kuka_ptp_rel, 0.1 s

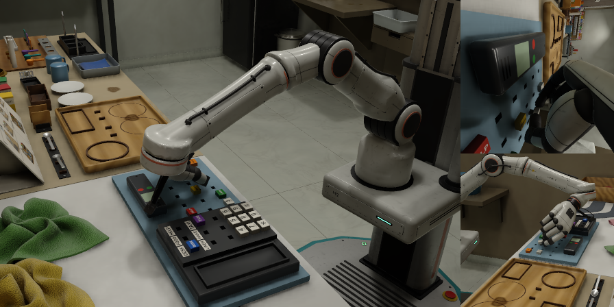R joints 3 47 63 -98 139 13, 574 -179 33, -76 -6 -65, 8 -100 -1, 6, tips 25 46 155, 25 84 157, 9 63 89, -14 60 80, -31 59 73. Torso joints 324. Camera 1193 679 655, -57 -67 -47, -77 64 2

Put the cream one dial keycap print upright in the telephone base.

GRIP(0.0)
